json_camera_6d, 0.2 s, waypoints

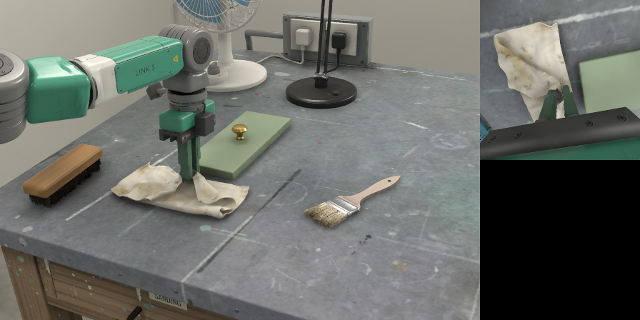R -90 18 1103, 1 92 40, 48 -35 81, 13. Base. Camera 563, -5 -88 -47
{"arm": {"position": [-0.090, 0.018, 1.103], "rotation": [-0.878, -0.185, 0.441, 0.478, -0.351, 0.805], "gripper": 0.013}, "base": [0.000, 0.000, 0.000]}

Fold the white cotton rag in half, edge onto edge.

{"arm": {"position": [-0.091, -0.007, 1.092], "rotation": [-0.878, -0.184, 0.441, 0.478, -0.350, 0.805], "gripper": 0.013}, "base": [0.000, 0.000, 0.000]}
